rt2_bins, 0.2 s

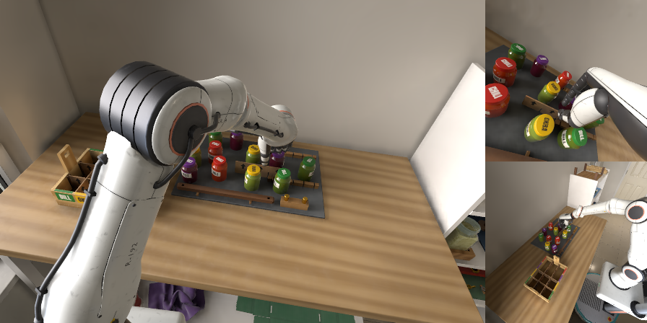R 698 -271 103, 9 0 -100, 98 -15 9, 1, tips 22 50 176, 22 83 178, 9 62 105, -14 57 94, -30 56 84. Base. Camera -43 -206 743, 74 2 -67, 9 -99 7

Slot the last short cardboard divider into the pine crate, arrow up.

0 128 127 126 128 128 128 253 128 128 128 128 128 128 128 128 128 128 128 128 128 128 128 128 128 128
